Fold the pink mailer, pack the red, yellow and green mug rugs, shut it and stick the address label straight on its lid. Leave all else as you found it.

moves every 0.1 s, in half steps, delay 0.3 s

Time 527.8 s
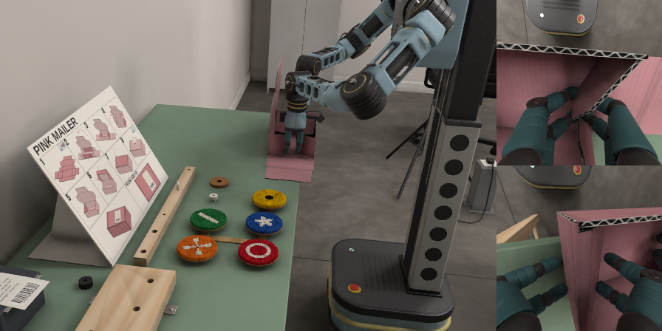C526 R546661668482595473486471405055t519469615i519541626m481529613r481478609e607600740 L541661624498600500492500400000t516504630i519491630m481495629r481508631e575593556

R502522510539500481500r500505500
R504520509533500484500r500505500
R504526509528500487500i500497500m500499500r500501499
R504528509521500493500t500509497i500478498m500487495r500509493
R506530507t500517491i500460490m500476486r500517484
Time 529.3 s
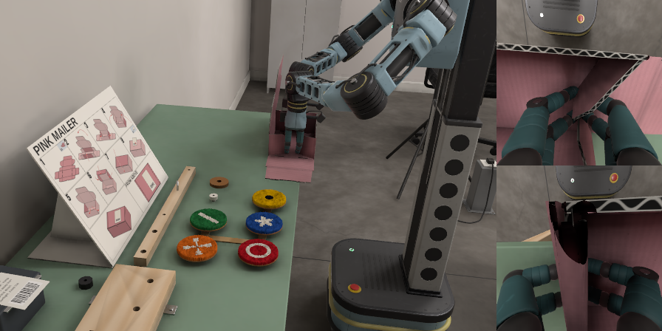C526 R547666672497600506483505402004t519492605i519512609m481512605r481494604e596600728 L541661624498600500492500400000t516504630i519492630m481495629r481508631e575593556

R504516499507496496500t500499500i500501501m500501500r500499500
R504516499507496496500t500497500i500503500m500503500r500497500
R504516499t500496500i500503500m500503500r500496501
R504516499
R504514499502500500500
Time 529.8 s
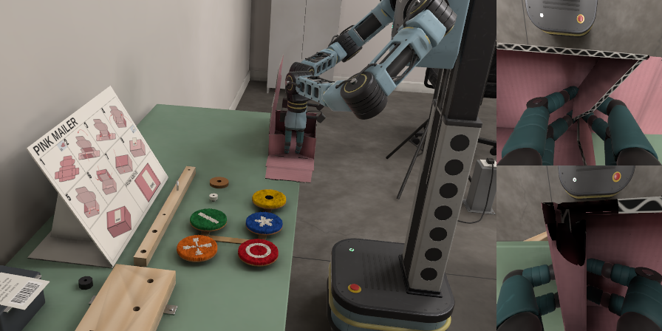C526 R547666672497600509484508402007t519491605i519514609m481514605r481492603e595600727 L541661623498600500492500400000t516504630i519492630m481495629r481508631e575593556

Rm500499500
R504514499i500502501m500497500
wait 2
Ri500502501m500498500 L500490498t502484491i500526485m500522486r500476486
Ri500503501 L501480494t500500501i500499500m500500501r500501500
L498476484500502502500t500502500i500498500m500498500r500502500
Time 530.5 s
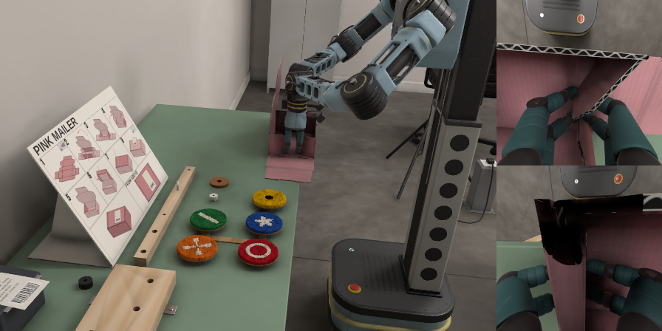C526 R547667672499600509485509402012t519487606i519516608m481514605r481490604e595600726 L541661623498600500492500400000t516504630i519491630m481495629r481508631e575593556

Ri500502502 L497476476501506504500t500504500i500496500m500496500r500504500
Ri500502502m500498499 L493470469502510508500t501512499i500491499m500489499r500509499
L495458468500512510500t502527499i500478499m500476500r500523499
Ri500502502m500498499 L496430474501508514500t502522500i500483500m500480501r500518500
L499408478502504516500t502513500r500512500
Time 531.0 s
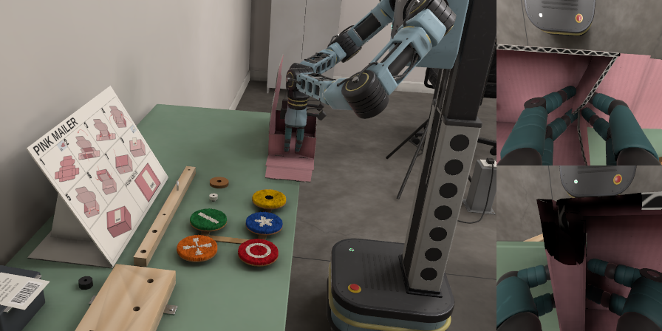C526 R547667672499600509485509401013t519487606i519517608m481514605r481490604e595600726 L541657621497600501490500400004t516507630i519488631m481492630r481512631e576592553

Rm500498499 L505414458502502518500t501503501
Ri500502503 L511436430502500518500i500499500
L513466403502500516500
L515488388501500514500m500499500
Rm500498499 L516500381501500512500
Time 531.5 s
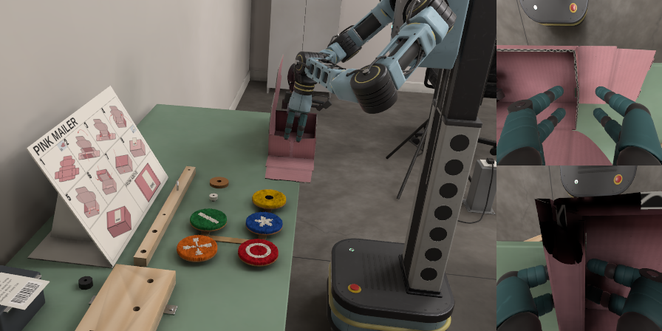C526 R547667672499600509485509401013t519487606i519517608m481513605r481490604e595600726 L540641612484599503486501401044t518530631i519470631m481471631r481530631e580583540

L517504385500500510500
Ri500503503 L512502419
Rr500501500
Rm500498498
L500500498
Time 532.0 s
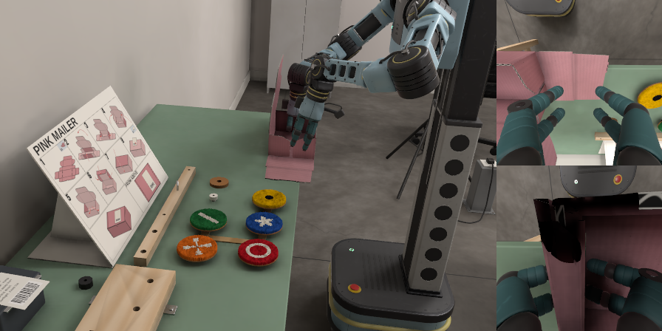C526 R547667672499600509485509402013t519487606i519516609m481513605r481490604e595600726 L543640590475597504486501401044t518530631i519470631m481470631r481530631e593569526

hold
hold
Lt500502501i500498501m500498501r500502501
Ri500504504 Lt500510502i500489502m500489502r500511502
Lt500523502i500477503m500476503r500523503
Rr500500499 Lt500531499i500469500m500468500r500531500
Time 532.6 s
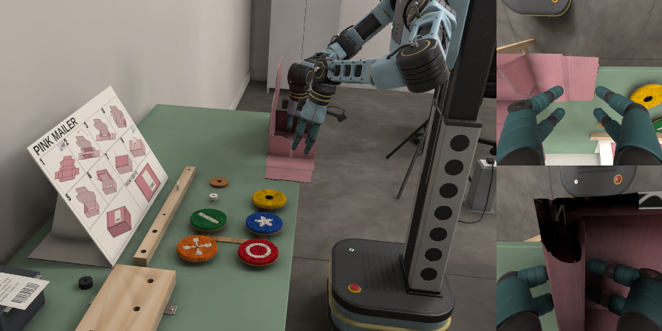C526 R547667672499600509485509402013t519487606i519516609m481513605r481490604e595600726 L543640587475597504486500401044t518530631i519470631m481470631r481530631e596565523

Lt500526498i500472498m500472498r500528498
Lt500516497i500482497r500518497
hold
Rm500497498
hold
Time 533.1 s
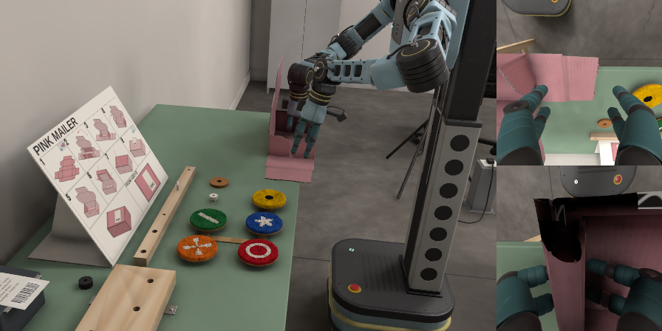C526 R547667672499600509485509402013t519487606i519516609m481513605r481490604e595600726 L543640587475597504486500401101t518560632i519443633m481442633r481557633e596565523

R502502502t500489503i500515505m500509503r500487504 L516512488505500497500t500488500i500512500m500512500r500489500
R504482499498500502500t500477514i500534515m500527517r500468518 L539534466515502486500i500512500
R503462495495500503500t500471523i500545521m500538526r500465526 L563556444526504478500t500488500i500511500m500512500r500489500
R503446493493500504500t500476521i500539519m500527522r500476521 L577564433531504472500t500489499i500510499m500510499r500490499
R503436493493500504500i500526511m500514511r500488511 L575574432535504472500t500488497i500511499m500511499r500490499
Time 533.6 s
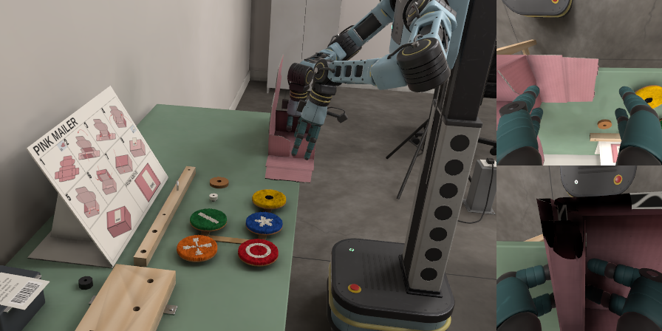C526 R547666672499600509485509402020t519483607i519519609m481516606r481485606e595600726 L544641586476597506486502401105t518560631i519439632m481439632r481561632e597564523

R503416493493500504500t500494504i500507503m500503503r500494504 L562584439539502475500t500489494i500511496m500511494r500490497
R503398493493500506500i500493501 L544598449545502480500t500494496i500506499m500505500r500492496
R501386485495500505500i500490501 L524610462550500486500t500498497i500505495m500505495r500494495
R498404464497500505500t500499500i500491500r500499501 L508620473553500490500t500496499i500508499m500508499r500493502
R492440428 L497626480554500494500t500500499i500502497m500502497r500499498
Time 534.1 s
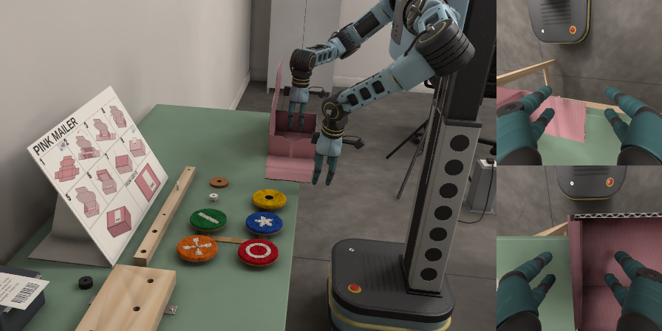C526 R547651670496600503485502401086t519454631i519556631m481547631r481454630e595597731 L560659573498594533486533407069t518541626i519456629m481457628r481544629e605555519

R488492410498498500500 L486612493549498497500i500500498r500500498
R488538419498500498500 L472586511537498500500t500502500
R493576444497500495500 L459554528523498501500e468584550
R495598470497500495500 L452530540
R499600488497500495500 L457514537
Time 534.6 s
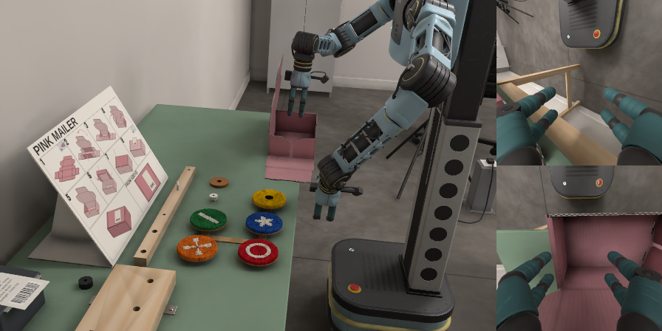C526 R545640659494600502485501401078t519453631i519548631m481547631r481453631e589596724 L559682569503577563489563423065t519541625i519460626m481460626r481541627e601573524

R500584498 L472506523
R502566500498500498500 L488500509
R502550500
R502534502 L500498502500500500500
R503518503
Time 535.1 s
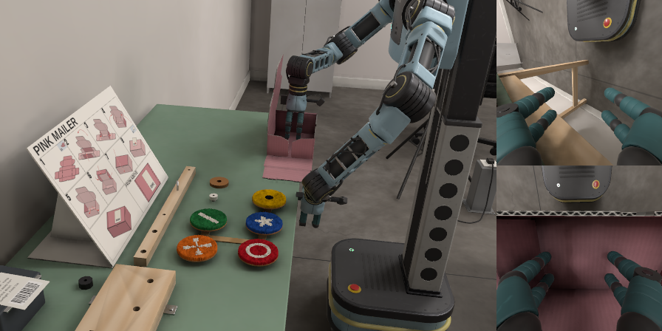C526 R544658653498600501485501401078t519453631i519547631m481547631r481453631e589599715 L551687575503573569489568428066t519541626i519459626m481459626r481541626e596586532

L500500502
hold
Ri500500501
R503516503
hold
Rt500501501
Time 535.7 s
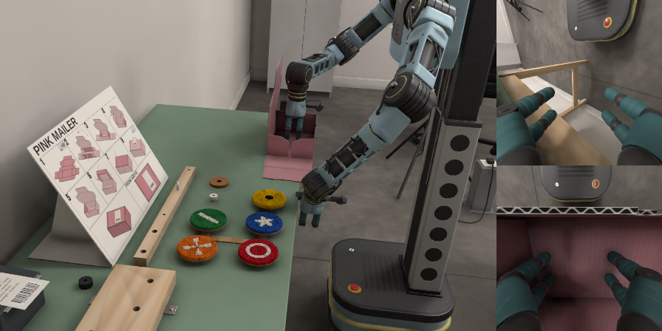C526 R544662653499600500485500401078t519453631i519547631m481547631r481453631e590600714 L551687575503573569489569428066t519541626i519459626m481459626r481541626e595586533

hold
Ri500500501 L502498502
Rr500501500
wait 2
L500462502
L502426502502502500500
L503398503
L503392503504504499500
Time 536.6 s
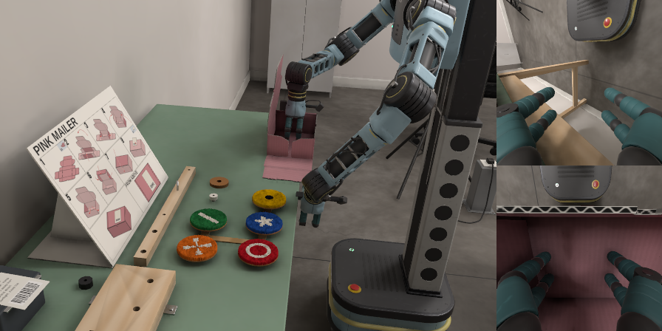C526 R544662652499600500485500401078t519453631i519547631m481547631r481453631e590600714 L551686575503573569489568428066t519541626i519459626m481459626r481541626e596585532

L503392512
Rt500502501 L505394523
Ri500500502 L507398539m500500499
L510404551
L511414565
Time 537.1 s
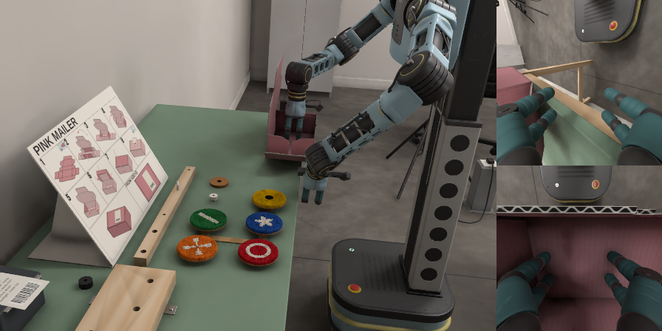C526 R544662652499600500485500401078t519452631i519547631m481547631r481453631e590600714 L552666576504572569488569428066t519541626i519459626m481459626r481541626e599572524

Ri500500501 L512424577
R503518503 L514438587
L514450589
L509468566m500498500
Rt499502500 L505486530
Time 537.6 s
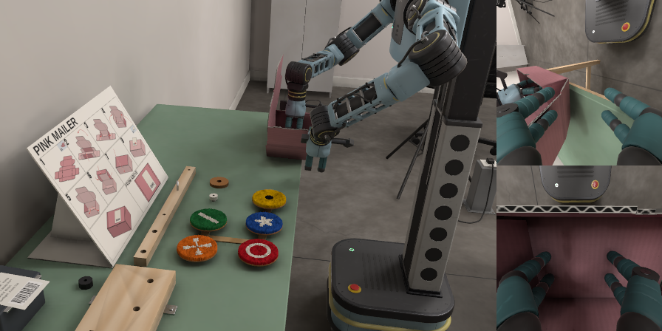C526 R544662653499600500485500401078t519453631i519547632m481547631r481453631e590600714 L554648589504572569488569429066t519541626i519459626m481460625r481541626e602560520

Ri500501500 L497514476502500500500m500497501
L488536431504500499500
L479558410504500501500
Rt500502500r500499500 L468566415503498503500
L443552449501494506500m500499500
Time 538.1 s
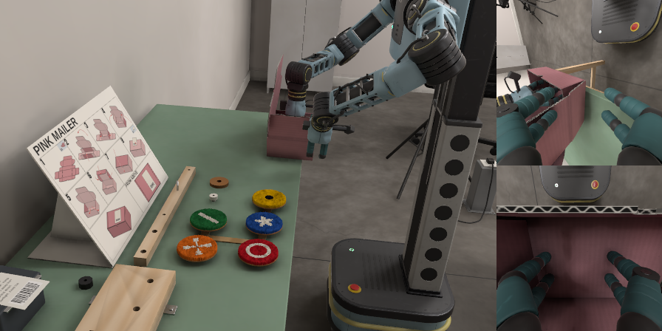C526 R544662653499600500485500401078t518453631i519547631m481547631r481453631e590600714 L555645593504571570489570430066t519541626i519459626m481459626r481541626e602560520

L417528486500488510500m500501500e471540517
Ri500501500 L404502518501486512500
Rt500502501i500501500 L410482539503488512500
Ri500501500 L442464560510490508500
Ri500500501 L479450581517494502500
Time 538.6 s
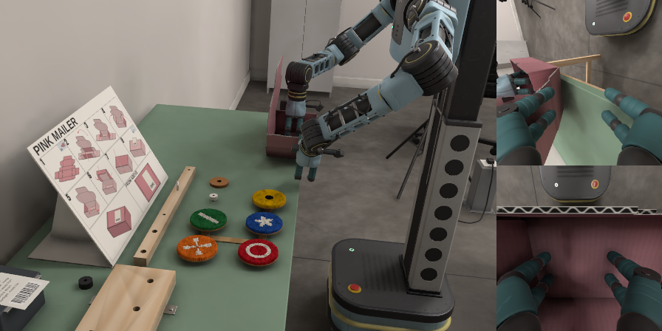C526 R544662653499600500485500401078t518453631i519547631m481547631r481453631e590600714 L544654583499569572489571431066t519541626i519459626m481458626r481541626e600566522

L505452595528498496500
Rt500503501 L515464599536502494500
L516480595537506490500
L512488590529508491500i500498500
L512498579503506495500
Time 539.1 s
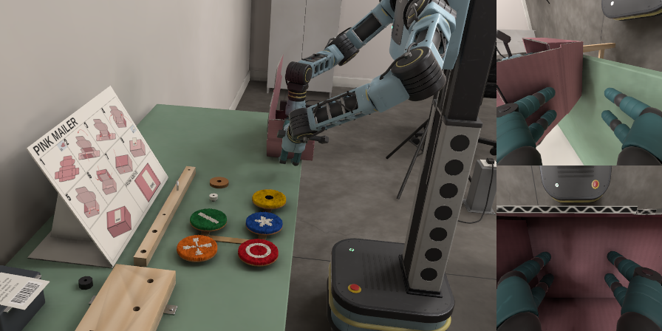C526 R544662653499600500485500401078t519453631i519547631m481547631r481453631e590600714 L535646598494561579490579439065t519541626i519460626m481459626r481541626e595570525

L512502571478504501500
L511508557456502506500i500497500
L508512545446500508500e459470509
L505520530441500511500
L500526518443498511500i500498501
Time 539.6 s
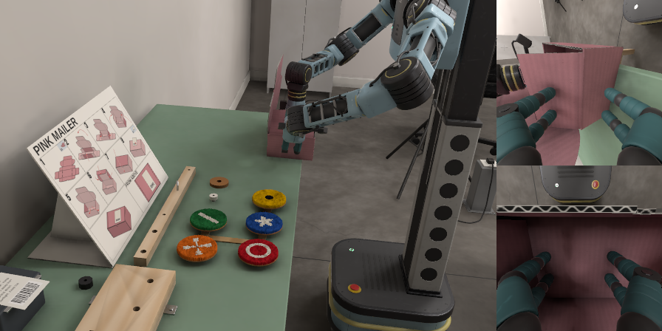C526 R544662652499600500485500401078t519453631i519547631m481547631r481452631e590600714 L539645615500556583491583444065t519541626i519460625m481459626r481541626e591577529

L498522511459498509500i500499501
L497512505477498505500
Li500500501
Li500501501
hold
